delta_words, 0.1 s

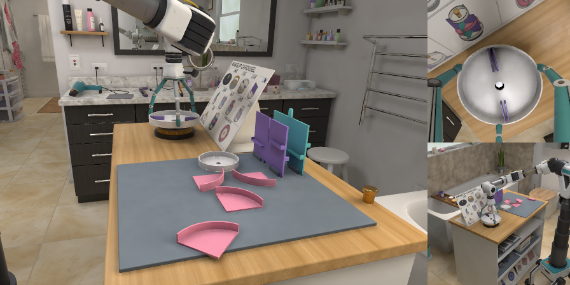R -141 285 1125, 0 100 0, -72 0 -70, 175, tips 0 -99 197, 87 51 196, -85 50 197. Base. Camera 1219, 1 32 95, 100 -3 0

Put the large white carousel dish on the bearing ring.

R right 1 down 15 tipaway 0 close 4t501546508i440464508m560465507 B500500500
